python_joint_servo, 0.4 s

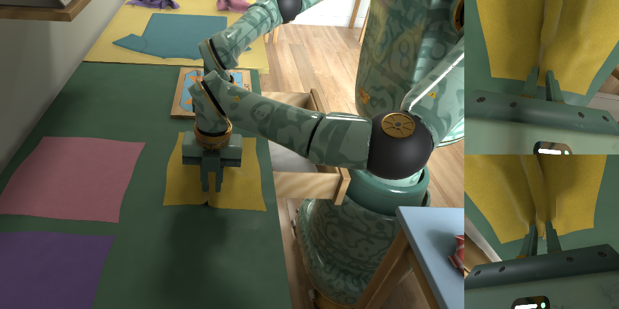R joints 78 -11 -79 49 96 -104 7, 539 73 788, 0 0 -100, 99 -10 0, 16. L joints 72 38 -72 82 100 -104 -21, 557 249 786, 0 1 -100, -100 9 0, 16. Torso joints 265. Base. Camera 577 760 1307, -9 -76 -65, -100 7 5
right.servo_j([1.357, -0.188, -1.387, 0.848, 1.676, -1.815, 0.115])
right.gripper.move(0.016)
left.servo_j([1.258, 0.670, -1.262, 1.430, 1.752, -1.819, -0.373])
left.gripper.move(0.016)
torso.move(0.265)
base.move(0.000, 0.000, 0.000)

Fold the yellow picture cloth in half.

right.servo_j([1.364, -0.177, -1.383, 0.881, 1.694, -1.842, 0.146])
left.servo_j([1.269, 0.682, -1.263, 1.454, 1.773, -1.837, -0.354])
